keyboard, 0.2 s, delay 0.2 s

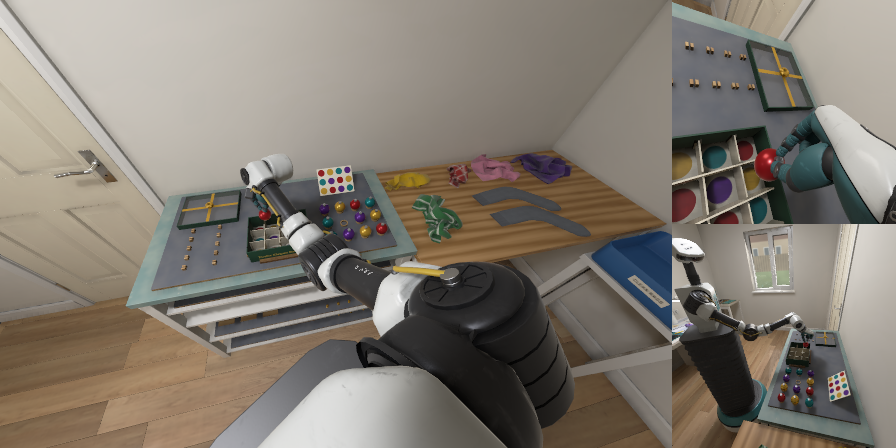R -261 576 576, 0 100 -1, -86 0 50, 0, tips 15 36 124, 16 57 125, 6 44 63, -10 42 56, -22 41 51. Base. Head -42 49. Camera 717, 0 75 66, 100 0 0

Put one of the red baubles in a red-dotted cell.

> a4 f10 s1
